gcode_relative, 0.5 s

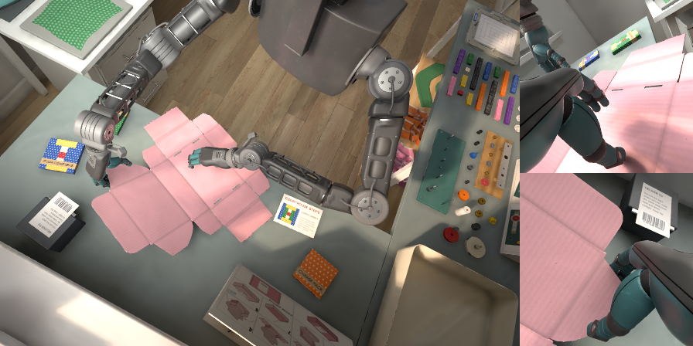R 626 -224 854, -35 13 -93, 93 -9 -36, 64, tips 15 7 125, 22 85 125, 4 87 125, -12 87 122. L 408 -62 808, 14 -24 -96, -52 81 -28, 66, tips 16 -9 124, 21 -89 125, 4 -90 125, -12 -90 122. Base. Camera 686 235 1814, -34 -12 -93, -62 77 13

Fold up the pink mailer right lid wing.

T1 G91 G1 X-36.3 Y0.1 Z55.3 A6.9 B-3.0 C1.3 S63.5
T1 M100 (index) -0.3 1.4 0.0
T2 G91 G1 X0.2 Y-0.4 Z0.1 A0.0 B0.0 C0.0 S81.6
T2 M100 (thumb) -1.4 3.4 -0.7
